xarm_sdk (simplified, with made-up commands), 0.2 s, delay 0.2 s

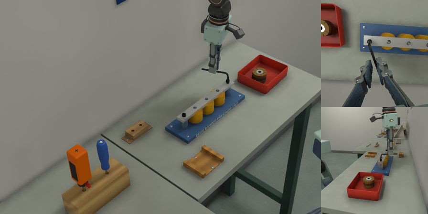R 539 222 126, 6 3 -100, -62 78 -1, 14. Base. Camera -704 1002 1199, 69 -32 -65, -45 -89 -4
arm.set_servo_cartesian([539.3, 221.8, 126.3, -179.2, 3.4, -141.6])
arm.set_gripper_position(86)
base.move(0.0, 0.0, 0.0)

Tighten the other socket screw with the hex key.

arm.set_servo_cartesian([527.6, 238.0, 136.6, -179.5, 1.8, -133.2])
arm.set_gripper_position(43)
base.move(0.0, 0.1, 0.0)
